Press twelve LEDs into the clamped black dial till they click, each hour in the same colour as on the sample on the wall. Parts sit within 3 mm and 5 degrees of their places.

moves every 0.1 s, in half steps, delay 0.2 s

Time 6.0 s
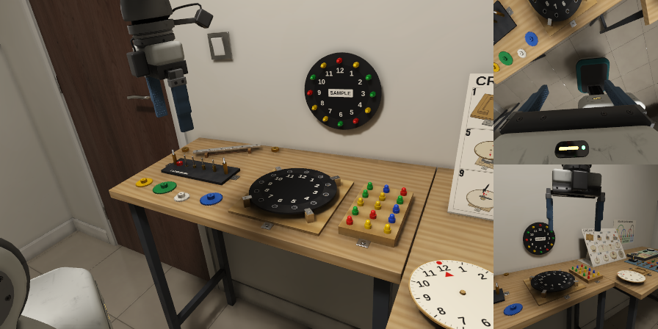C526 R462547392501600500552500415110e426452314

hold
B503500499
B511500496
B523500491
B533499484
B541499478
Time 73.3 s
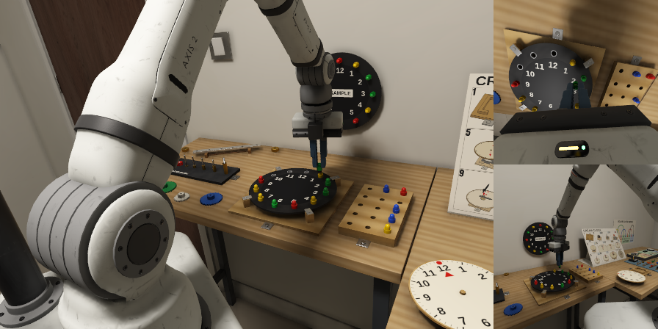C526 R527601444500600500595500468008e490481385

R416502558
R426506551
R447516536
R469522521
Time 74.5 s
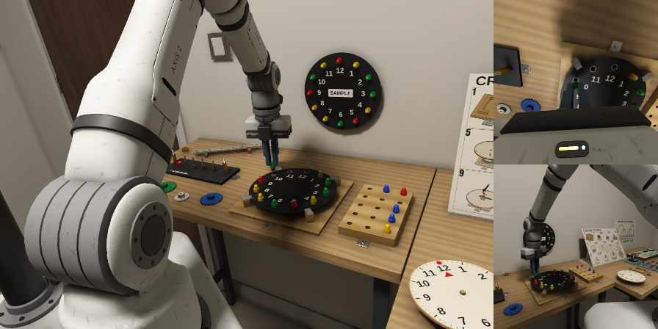C526 R504606460500600500595500468008e480485394

R498524499
R499522497
R499528497
R500528500
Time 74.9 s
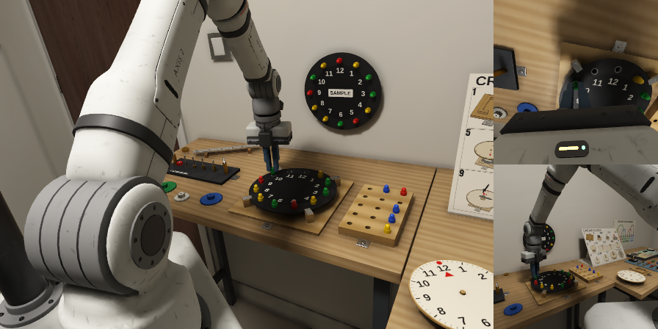C526 R504611460500600500595500468009e481488396

R499530497
R499532497
hold
hold
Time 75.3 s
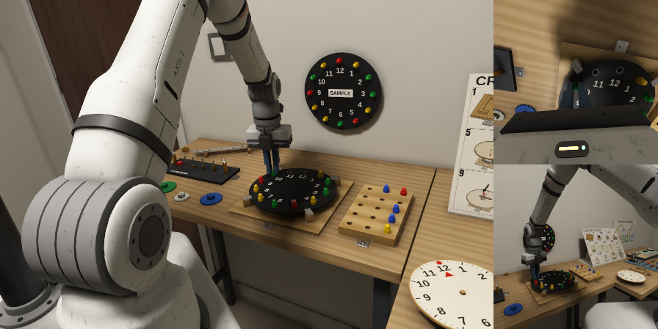C526 R504612460500600501595500468009e481488397

R500516500
R500504500497500501510
R500502500497500501507
hold
R500502500
hold
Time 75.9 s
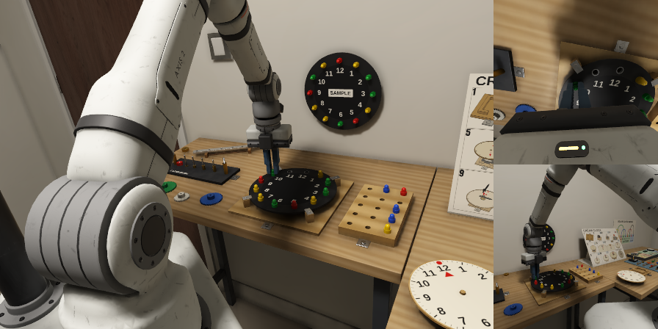C526 R504612460500600500595500468015e481489397

hold
hold
hold
R500482500500500500503
R502466494
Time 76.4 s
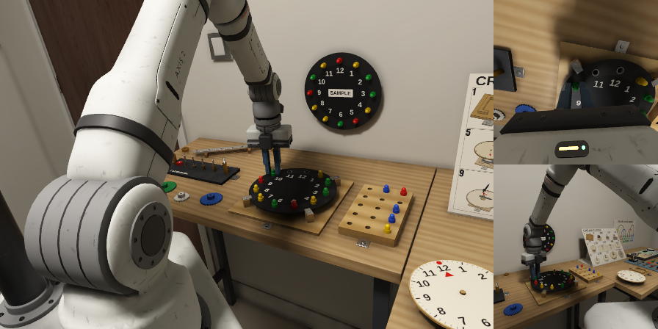C526 R504612460500600500595500468016e481489397

R518464473
R538476447
R556488426
R562494416
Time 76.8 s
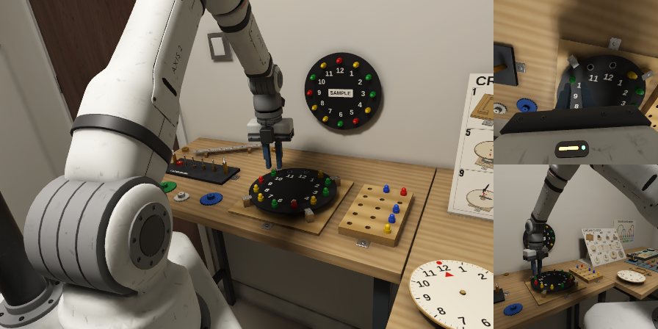C526 R506607457500600500595500468019e481485394

R564498412
R564500412
R564500412
R564500412
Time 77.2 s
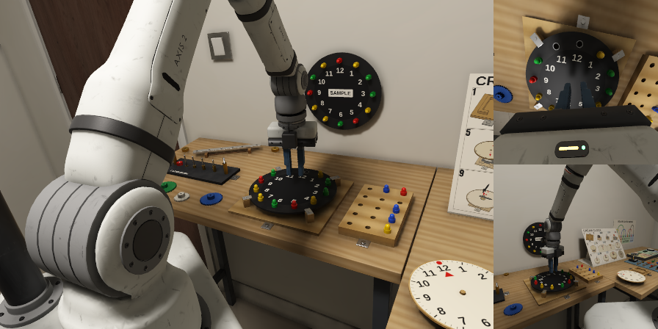C526 R520605437500600500595500468019e489478383

R564500412
R564500412
R564500412
R564500412
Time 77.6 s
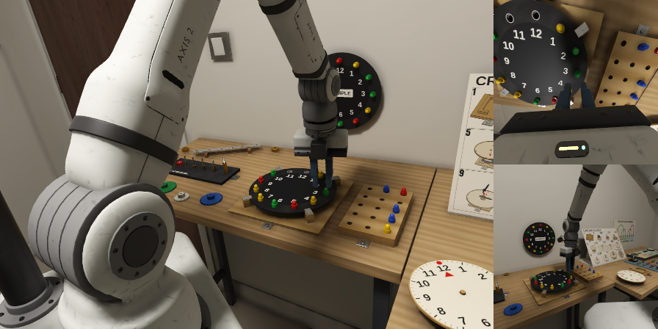C526 R533605419500600500595500468019e496475373

R563500414
R563500414501500498500
R559502419
R553506427
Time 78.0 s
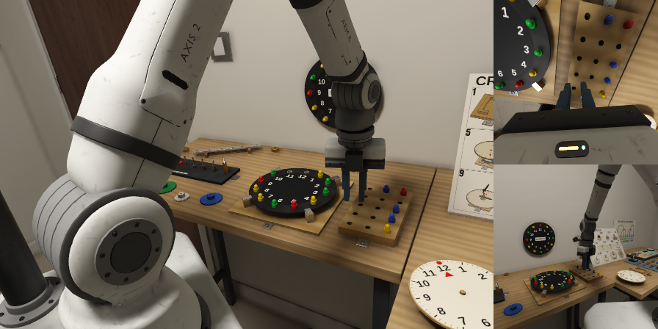C526 R546606402500600500595500469019e503473364

R539518449
R523526471
R509522489
R502512496
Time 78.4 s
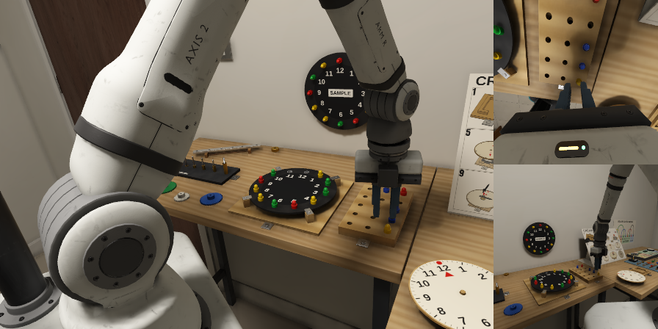C526 R555609390500600500595500469019e509475359

hold
hold
hold
R500512500
R500524500500500500481
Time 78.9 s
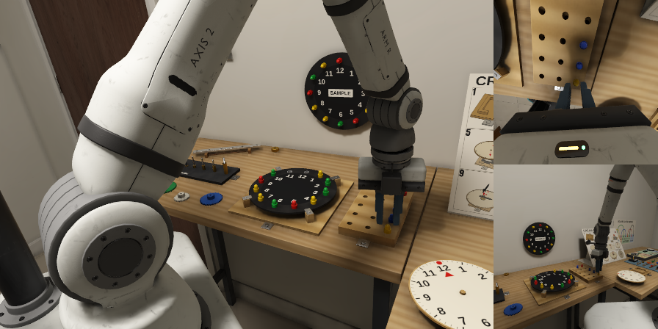C526 R555610390500600500595500469019e509476360

R500522500
hold
hold
hold
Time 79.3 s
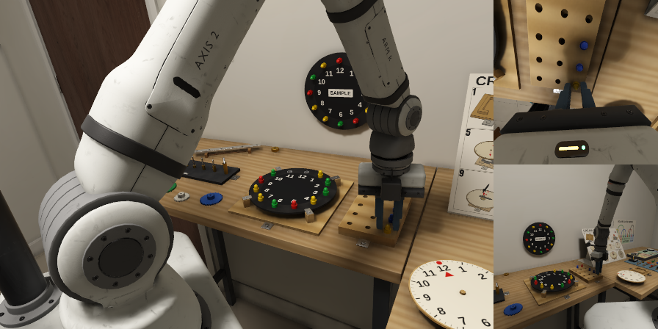C526 R555614390500600500595500469018e511478361

hold
hold
hold
R500480500
R499458502
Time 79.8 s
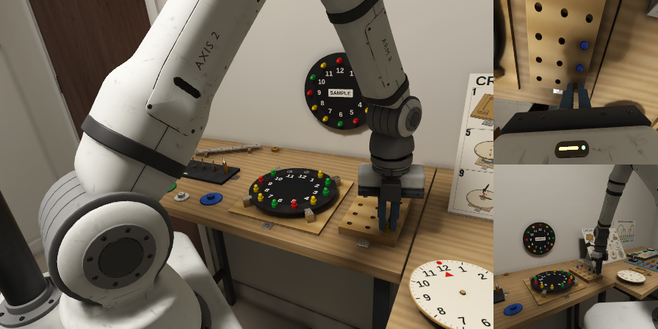C526 R555614390500600500595500469009e511478361

R493442510
R485442524
R470458555
R456478581
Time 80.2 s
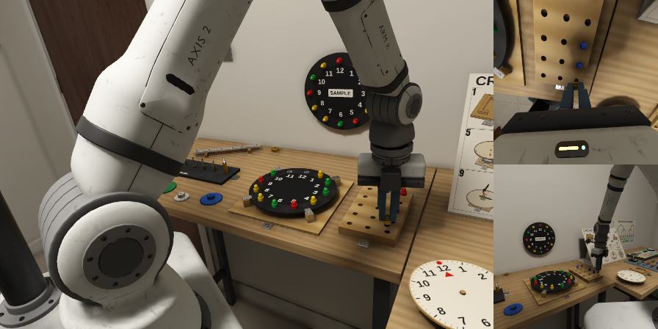C526 R555607390500600500595500469008e507474359

R448492595
R445498596
R445500596
R445500596
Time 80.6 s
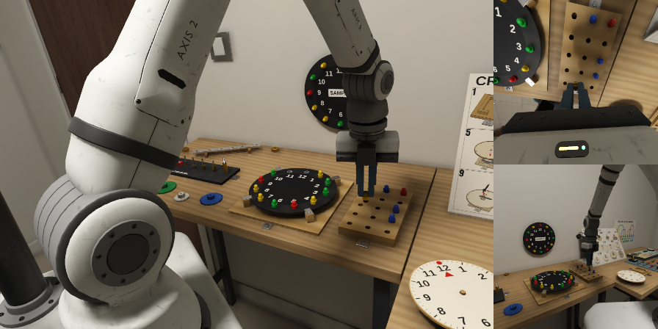C526 R546601407500600500595499469008e499473367

R447500597
R448500595
R445500596
R445500596
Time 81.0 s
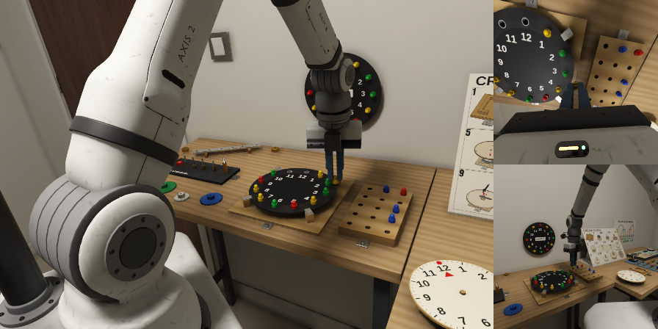C526 R535601427500600500595499468008e494476377

R447500597
R448500595
R450502590
R454506580
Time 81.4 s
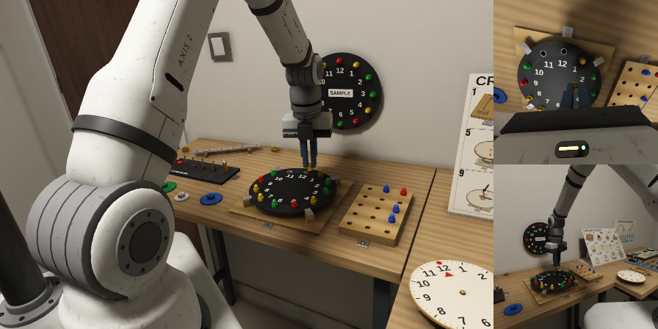C526 R524601447500600500595499468008e488482387

R468516558
R481522533
R493520512
R498510504
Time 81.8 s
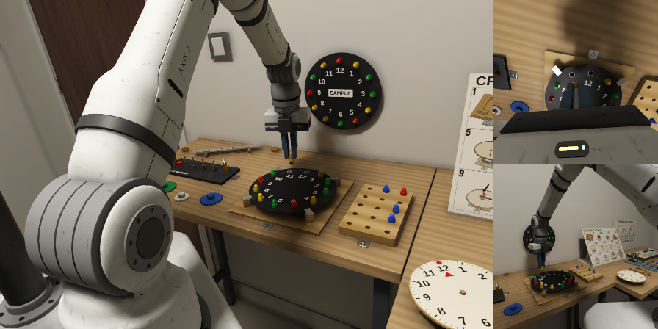C526 R516603462500600500595500468008e485488395

R500504500
R500502500
hold
hold
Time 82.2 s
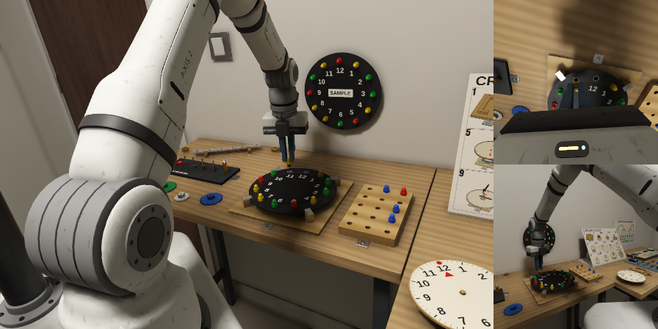C526 R515605463500600500595500468008e486489395

R501512498
R503524499
R503528499
R500522500
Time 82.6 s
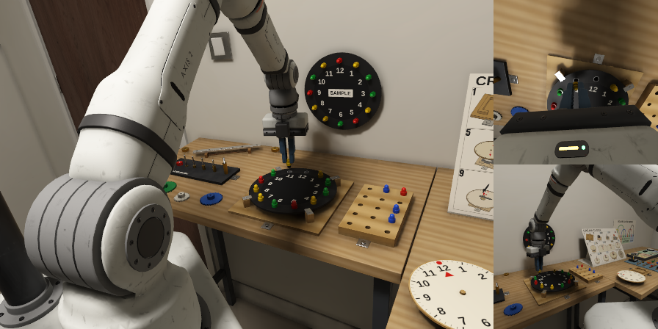C526 R515607462500600500595500468008e486489396

R498522499
R499528497
R501528498
R499532497
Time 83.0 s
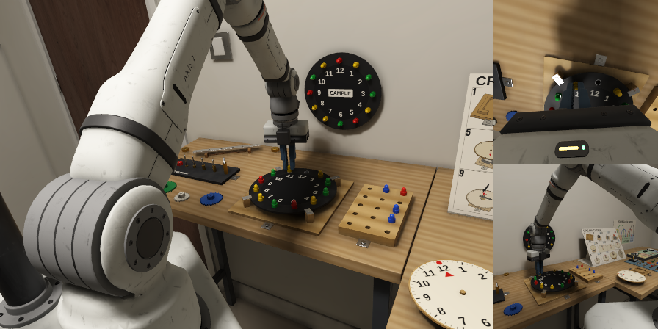C526 R515612462500600501595500468009e487492398

R499532497497500501500
hold
hold
R501516498
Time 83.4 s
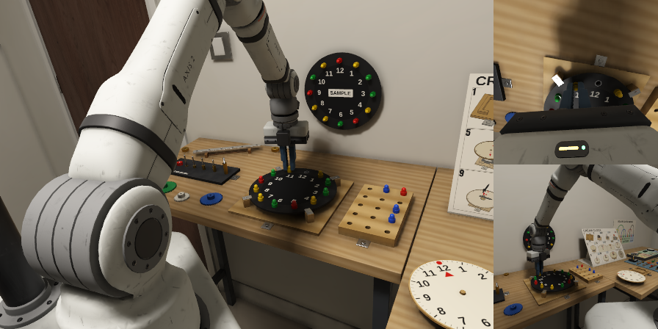C526 R515612462501600501595500468009e487492398

R501504498497500501510
R500502500497500501507
hold
hold
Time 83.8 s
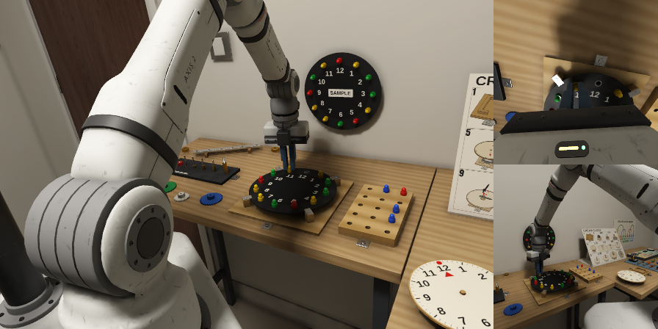C526 R515612463500600500595500468014e487492398

R502498501
hold
hold
hold
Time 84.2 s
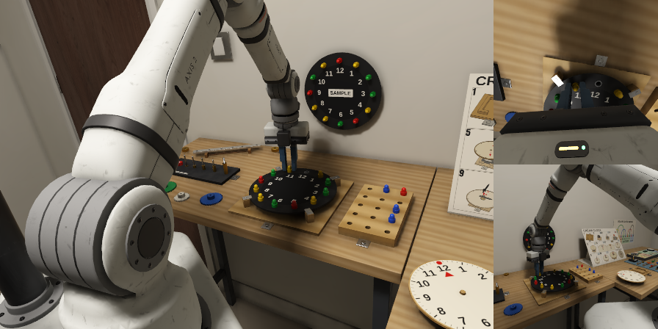C526 R515612462500600500595500468016e487493398

R500482500500500500503
R504466495
R526464481
R551476463
R573488451
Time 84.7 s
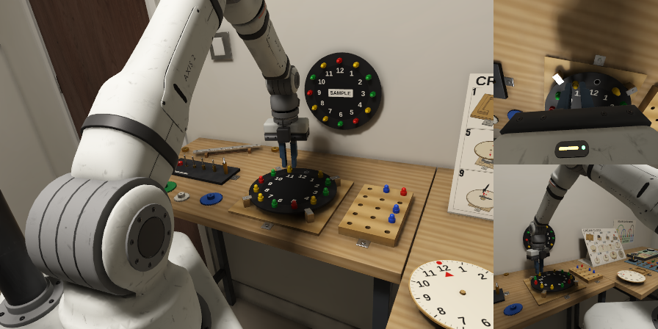C526 R516608462500600500595500469019e487490395

R582496446
R587500444
R588500442
R589500440
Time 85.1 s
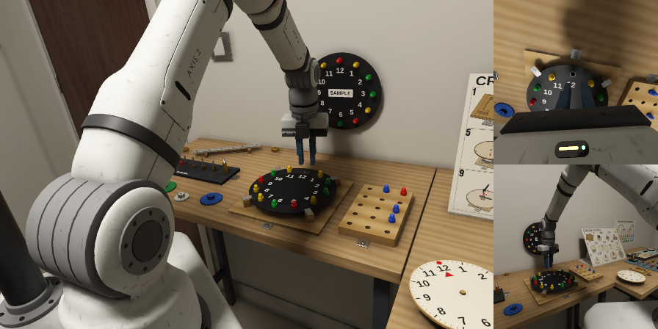C526 R531605452500600500595500468019e495488389

R587500440
R586500441
R586500441
R588498442
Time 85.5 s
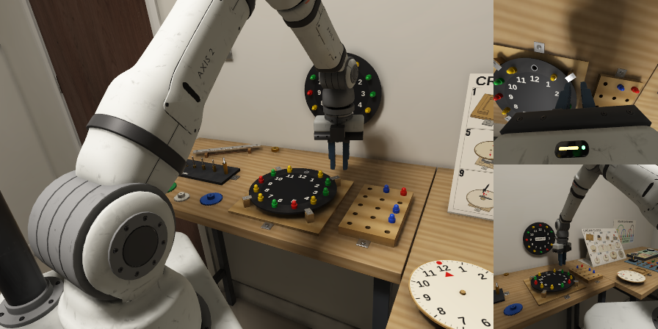C526 R547605441500600500595500468019e502488385

R586500443
R580504445
R573508451
R552516466501500498500
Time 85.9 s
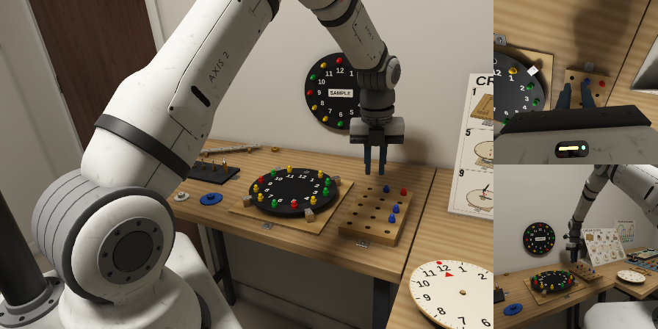C526 R564605429500600500595500469019e511490378

R528524480
R509520493
R505512498
hold
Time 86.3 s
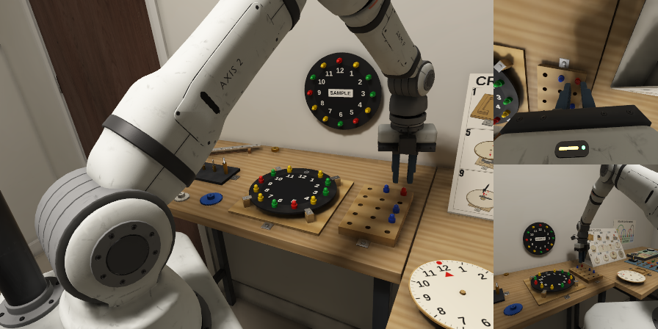C526 R576609422500600500595500469019e518494375

hold
hold
hold
hold
R498514499
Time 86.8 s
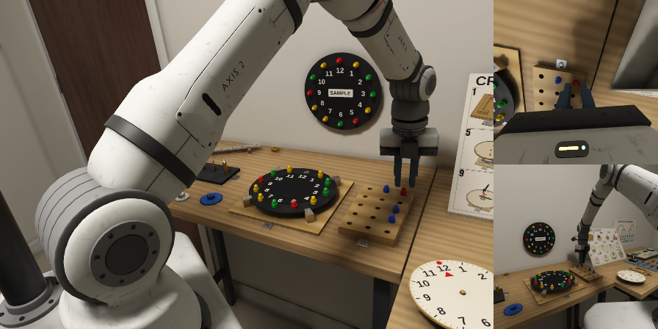C526 R576610422500600500595500469019e519494375

R498526499500500500481
R498522499
hold
R500500500
R500500500
